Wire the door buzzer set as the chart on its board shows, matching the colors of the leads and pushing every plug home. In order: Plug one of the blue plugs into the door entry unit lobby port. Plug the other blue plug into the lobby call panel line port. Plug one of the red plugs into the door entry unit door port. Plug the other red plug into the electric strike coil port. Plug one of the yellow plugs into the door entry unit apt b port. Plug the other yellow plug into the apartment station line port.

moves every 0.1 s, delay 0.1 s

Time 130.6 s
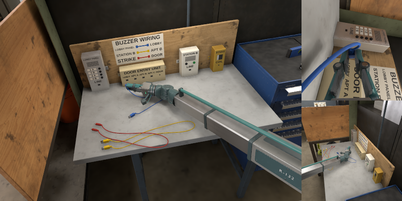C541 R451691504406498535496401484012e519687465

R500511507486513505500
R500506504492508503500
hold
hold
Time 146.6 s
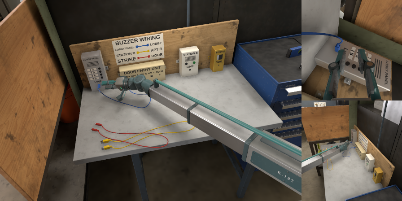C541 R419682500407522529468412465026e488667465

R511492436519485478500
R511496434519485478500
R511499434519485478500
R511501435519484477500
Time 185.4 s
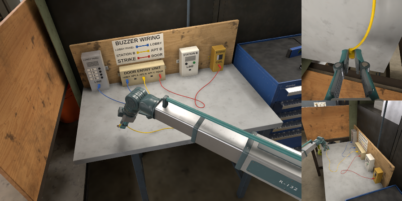C541 R452687429461588528499530405012e494640399

R560496559521518487500
R561496560520517488500
R562498561519516488500
R563498561518516488500
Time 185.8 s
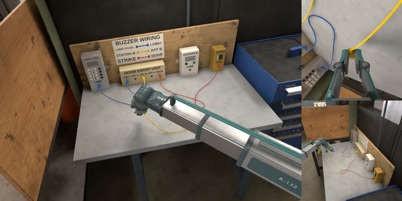C541 R471685447481583553487551415012e501640402

R563499561517516489500
R563499561517515489500
R563499560517515489500
R563500560517515489500
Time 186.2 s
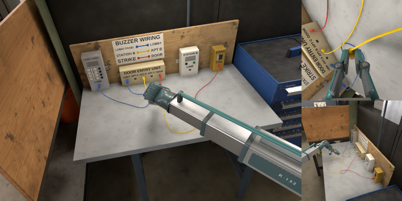C541 R491685466501573568481567429012e508644409

R562501560518516488500
R561502560519516488500
R560503559519517487500
R559504558520517487500
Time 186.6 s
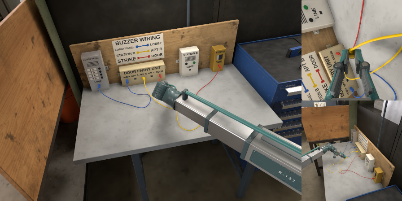C541 R511685485522557579480582446012e515651420

R557505557520518487500
R555507556521519487500
R552510555522519486500
R549512554522519486500
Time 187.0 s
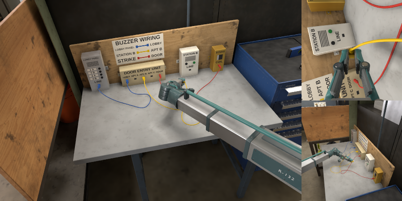C541 R530686502544535582484594469012e520663434

R542517550521518486500
R535521545519517487500
R523521533515513490500
R513518522511509493500
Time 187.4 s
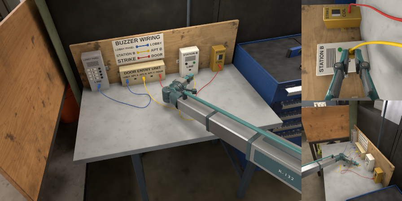C541 R543691517564509577495600492012e521680452

R506512511506505496500
hold
hold
hold
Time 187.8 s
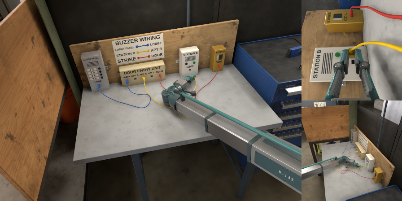C541 R545695522568500573500600500012e520690460

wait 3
R498501509
R495502517500501500500
R494502525
R494501528
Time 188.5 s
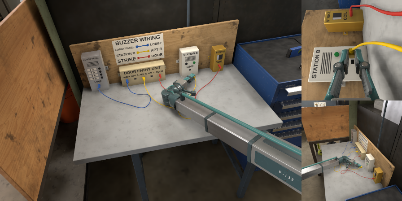C541 R545695523568500573500600500012e520690462

R495500525
R496500520
R497500515
R498500512
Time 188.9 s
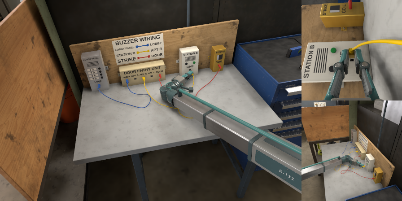C541 R543695532569500572500600500012e518690470

R498500513
R498500514
R497501517
R497501518
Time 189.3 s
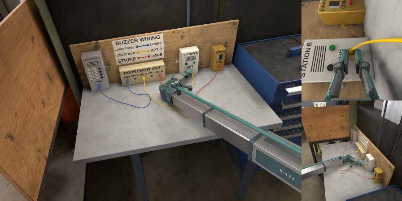C541 R543695535569500572500600500012e517691474

R498501516
hold
R499501507
R500501503
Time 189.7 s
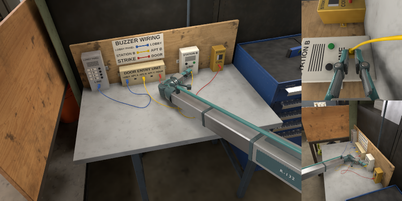C541 R542695537570500571500600500012e516691476

R500501502
hold
hold
R500501501500500500500
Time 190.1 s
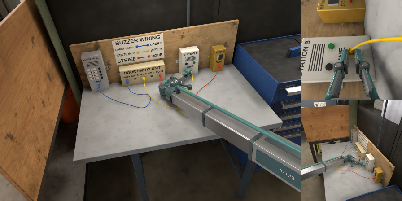C541 R542695537569500572500600500012e516691476

hold
hold
hold
R500500500
hold
hold
hold
R500500500500500500514
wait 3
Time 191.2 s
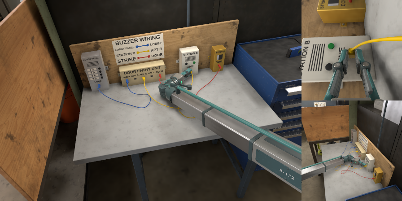C541 R542695537570500572500600500020e516691475

R499500499
R496500496
R492498491500499500500
R486490481
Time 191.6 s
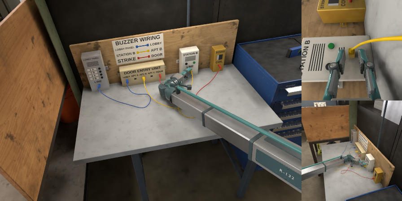C541 R542695537570500572500600500026e516691475

R482480471
R482464462
R486451458
R492443460
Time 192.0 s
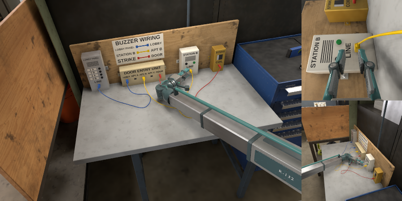C541 R537690529569500573500600500026e512686468

R496443465
R500453474
R501466483
R501482491
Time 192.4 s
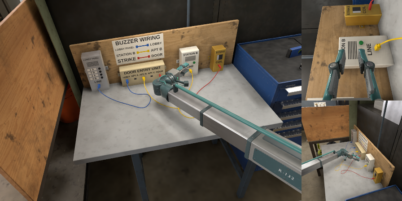C541 R535673518569500573500600500026e511670457

R500491496
hold
hold
hold
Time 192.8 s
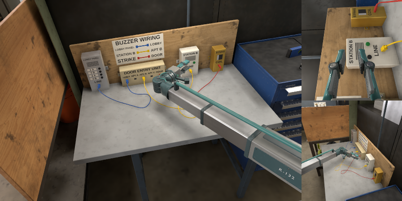C541 R535668515569500572500600500026e511666454

hold
hold
hold
hold
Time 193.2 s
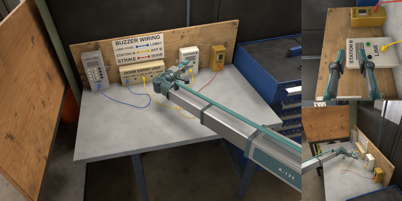C541 R535668515569500572500600500026e511666454

hold
hold
hold
hold
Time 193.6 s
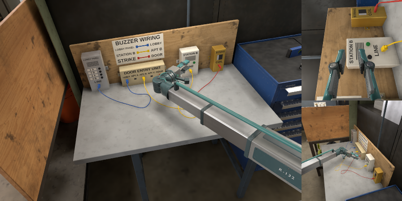C541 R535668515569500572500600500026e511666454

done
